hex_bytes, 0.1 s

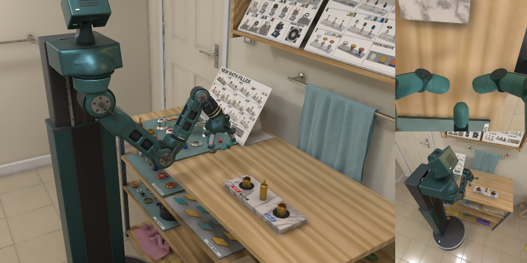R 87 768 1464, 0 100 0, -100 0 -7, 31, tips 0 -23 136, 20 12 137, -21 12 136. Base. Camera 899, 1 42 91, 100 -1 0

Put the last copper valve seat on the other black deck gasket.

800800800800800800CAD8008008008008008008008008007908007EE
